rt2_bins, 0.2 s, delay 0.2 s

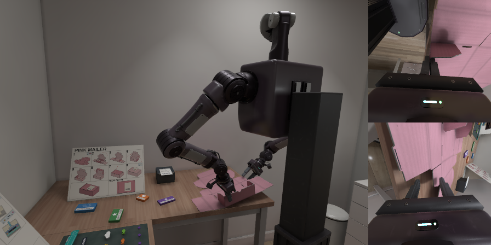R 403 -237 56, 7 77 -64, 6 64 77, 50. L 253 31 51, 2 -37 -93, 99 -9 6, 2. Base. Camera -472 677 602, 88 -45 -15, -45 -89 2

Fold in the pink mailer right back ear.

0 129 137 127 128 128 128 139 128 127 127 133 126 127 254 128 128 128
